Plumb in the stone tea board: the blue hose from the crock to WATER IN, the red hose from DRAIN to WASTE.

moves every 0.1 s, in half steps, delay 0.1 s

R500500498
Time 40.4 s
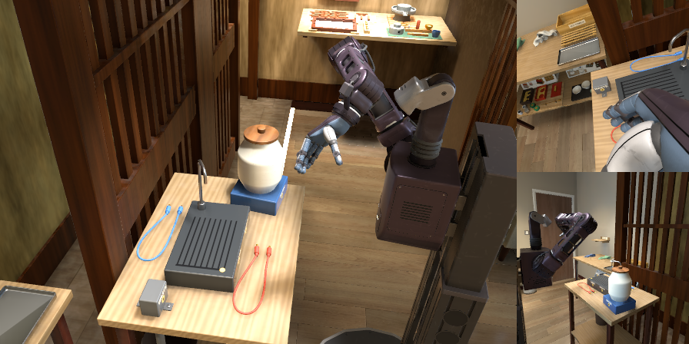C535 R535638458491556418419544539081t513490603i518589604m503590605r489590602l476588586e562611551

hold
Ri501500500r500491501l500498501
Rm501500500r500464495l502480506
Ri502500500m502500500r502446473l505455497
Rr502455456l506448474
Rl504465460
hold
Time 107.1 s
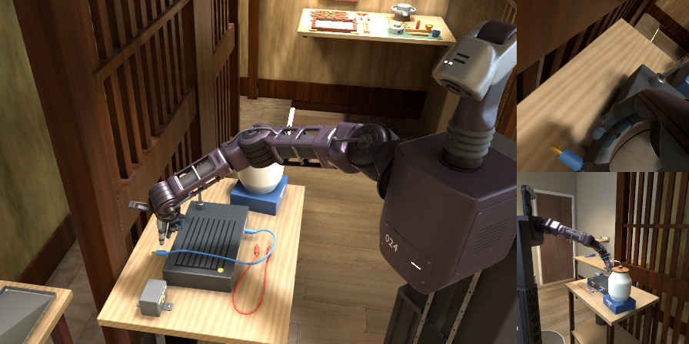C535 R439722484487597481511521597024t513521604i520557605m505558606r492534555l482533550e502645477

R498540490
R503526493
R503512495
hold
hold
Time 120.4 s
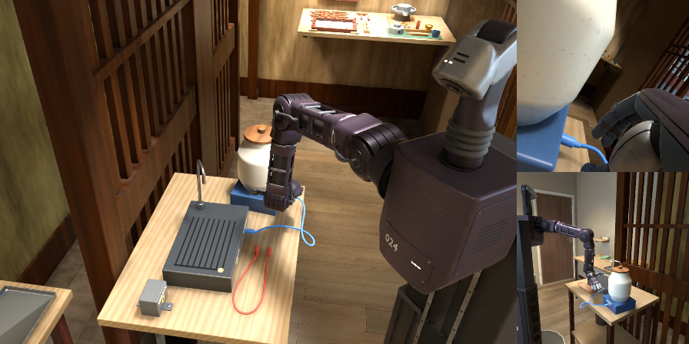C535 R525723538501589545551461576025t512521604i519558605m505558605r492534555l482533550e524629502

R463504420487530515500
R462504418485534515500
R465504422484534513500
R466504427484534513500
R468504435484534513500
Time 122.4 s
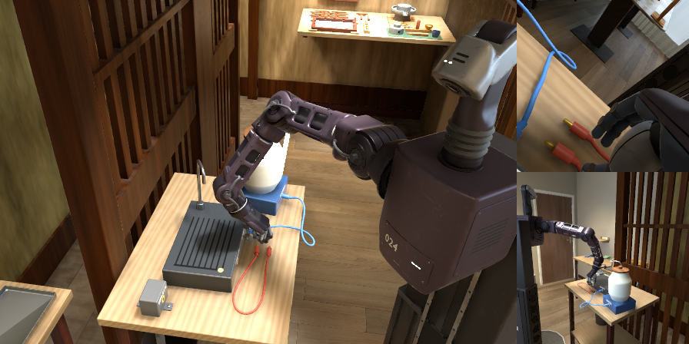C535 R503728495492600504599508491025t512521604i519558605m505558605r492534555l482533550e520629500

hold
R502518502500496498500
R506536507501490496500
R506550509501490494500
R506550507501492496500e494552481
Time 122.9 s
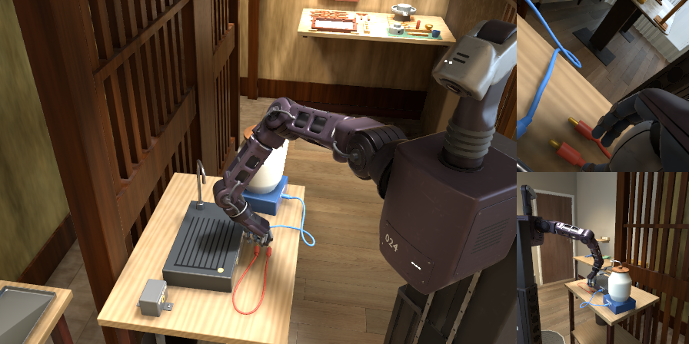C535 R503734496495600504600506496025t512521604i519558605m505558605r492534555l482533550e520636499

R503542504502494498500
R500530500
R500522498
R500518498
R500512498
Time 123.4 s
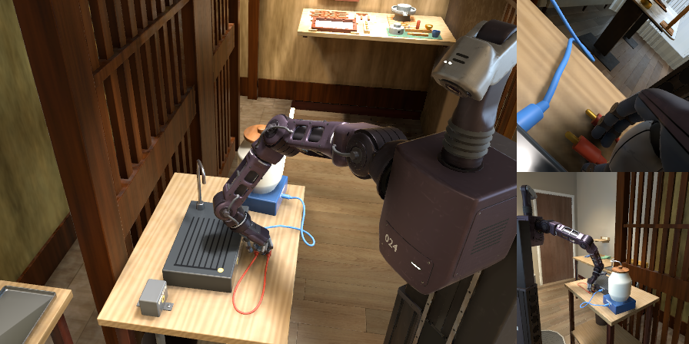C535 R503741497496600504600504498023t512521604i519558605m505555604r492534555l482533550e520643495

hold
hold
hold
Rt501505500i500496500m500496501
hold
Ri500496500
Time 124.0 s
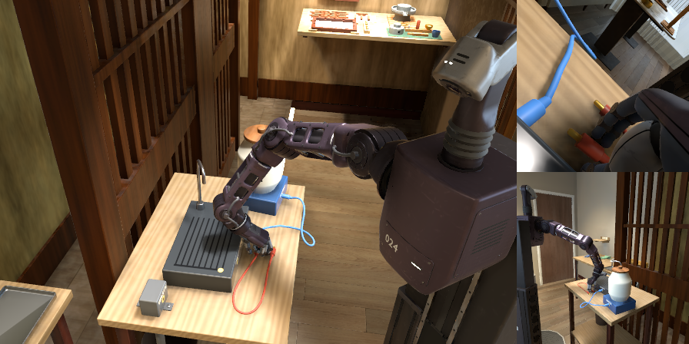C535 R504742497496600504600504498021t512523605i519556605m505556605r492534555l482533550e520644495

Rt500504500i500496500m500495500
Rt500504500i500496500m500495500
Rt500504500i500496500m500495500
Rt500499500m500501500
Rt501509497i500497499m500497498r500500499l500500499
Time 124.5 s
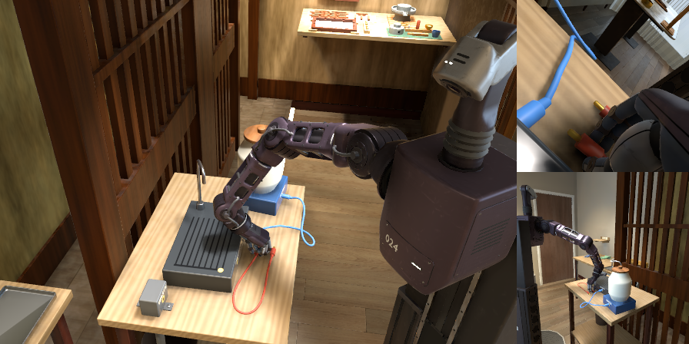C535 R504742497496600504600504498012t513526605i520551606m505551605r492534555l482533550e520644495

Rt502518494i499494498m499493497r500500497l500500498
Rt502524490i499491496m499490495l501500498
Rt502521491i498490496l501500498
Rt502520492i498488496m500490496r500500498l501500498
R502486498t501513495i498491497m500493497r500500498
